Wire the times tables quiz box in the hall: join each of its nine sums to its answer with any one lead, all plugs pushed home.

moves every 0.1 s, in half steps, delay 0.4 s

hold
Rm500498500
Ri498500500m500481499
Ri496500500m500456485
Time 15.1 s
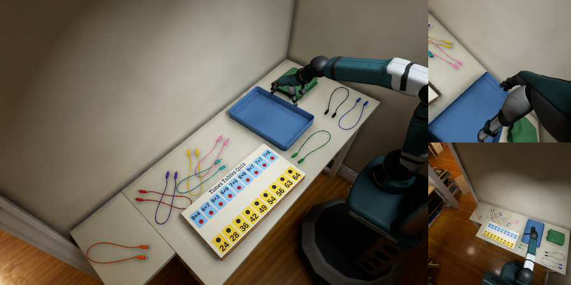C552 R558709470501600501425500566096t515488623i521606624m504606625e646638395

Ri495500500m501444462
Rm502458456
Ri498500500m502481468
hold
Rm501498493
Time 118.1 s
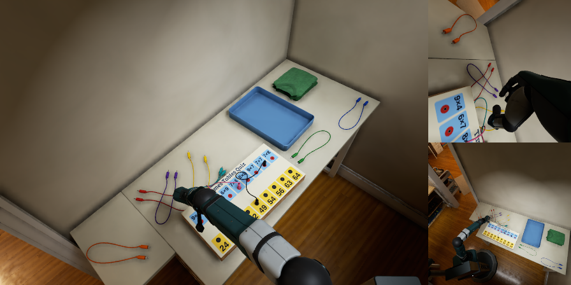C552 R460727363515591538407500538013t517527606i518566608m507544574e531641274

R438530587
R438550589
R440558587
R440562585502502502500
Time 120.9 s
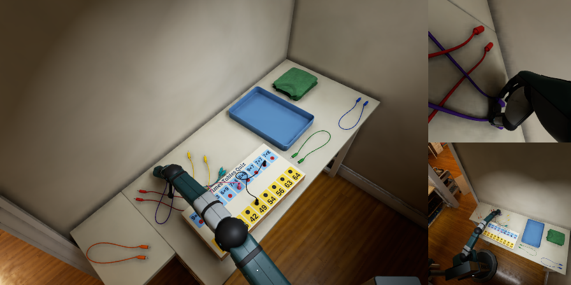C552 R424769413516591537408500540007t517531606i518562608m507544574e497697318

R498502498533472490500t500499500i500500501m500500497
R500502498539472490500m500500497
R500502498538474492500i500501500m500500497
R500504500530482493500t500501500i500499500m500500499
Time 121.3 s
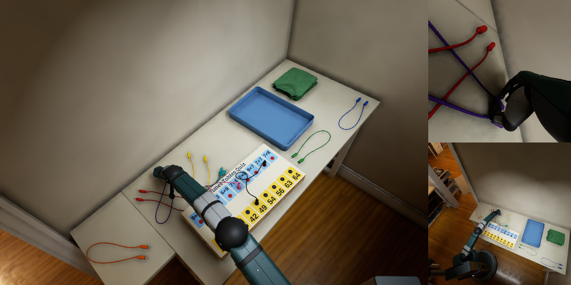C552 R424769414516589542407500536002t518534605i519558606m507544572e497695318

R500506500520488497500t500502500m500500501
R500508500510494498500t501504499i501496499
R500510500t501507497i501493497m500500499
R500510500t502511495i502490494m500500498
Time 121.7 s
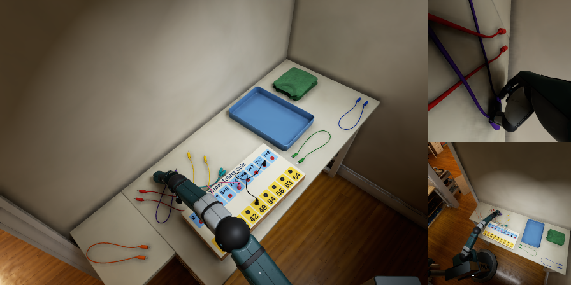C552 R424769414510574567401500516003t518533605i519558607m507544568e498689315

Rt502513494i502488493m500500497
R500500500t503514493i503486492m500500497
R500490500t503516492i503485491
R500474502t503517490i504484490m500501498
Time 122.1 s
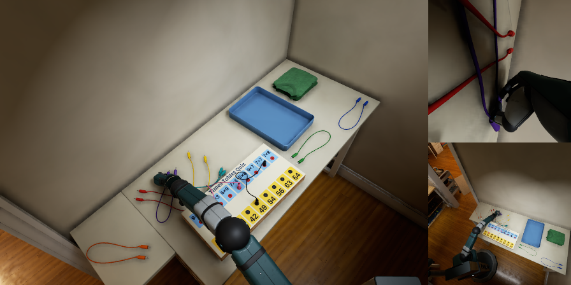C552 R424769414508567574401500510002t517534605i519558607m507544568e498689315

R500460500t502515492i503486492m500501498
R500462500t501511495i502490495m500501498
R500474500t501509496i502492496m500501498
R500486500
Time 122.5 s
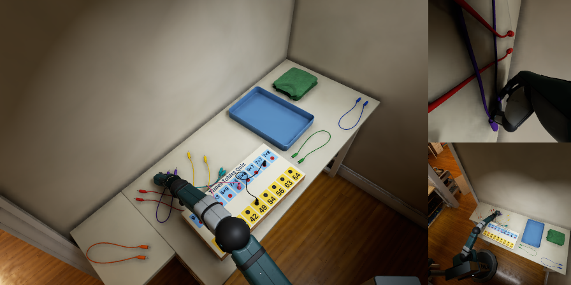C552 R424768414508567574401500511002t518534606i518558607m507544565e498688315

hold
R500500500
hold
R502500502
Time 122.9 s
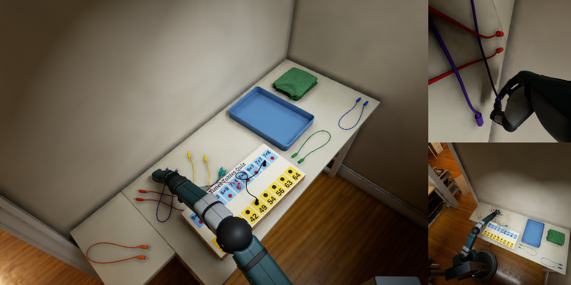C552 R424761414508567574401500511002t518535606i519558608m507545562e499684314

R508494508498506504500
R515486517492512510500
R529474531485520517500
R542466544481530523500
R550462552479534529500
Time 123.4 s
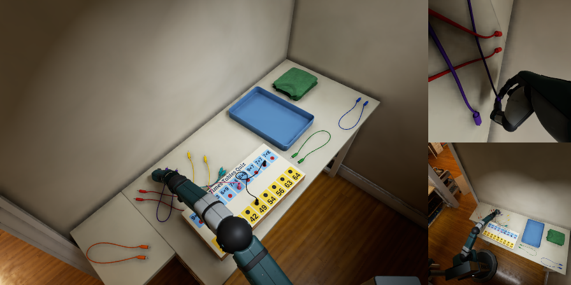C552 R424760414508567574401500511002t518535606i520558608m507545562e499684314

R553458555478536531500
R557456553478538531500
R562454545478538531500
R568452533480536531500
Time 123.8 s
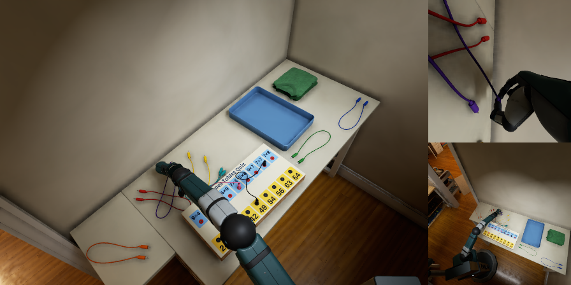C552 R430756420510575565404490526002t518535606i520558608m507545562e502683316

R575448524480536531500
R582446512482536531500
R582448502483534529500
R584446494485534529500i501491495m500500501
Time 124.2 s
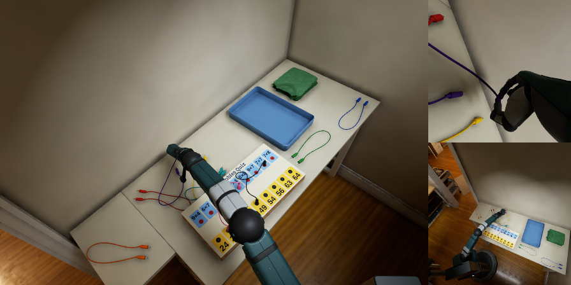C552 R442747431506587549420475554002t518535606i520558608m507545562e508683319

R588446492485536529500t502511494i501489494
R589446490484536531500t502513493i501488493
R587450488484536531500t502515492i502486492
R581462480484536533500t502517490i503485490
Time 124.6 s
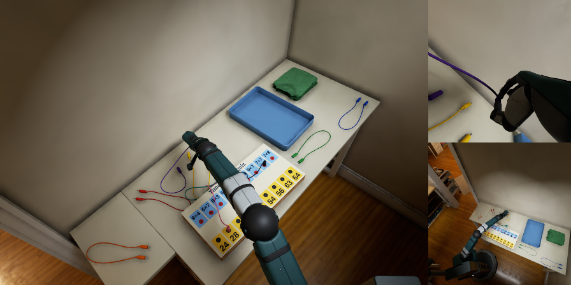C552 R459736433496593536444468577002t518535606i520558608m507545562e517673317

R576474468486536535500t503518489i504483489
R578486452486536533500
R583496436488534531500t503519489
R588502426489534529500
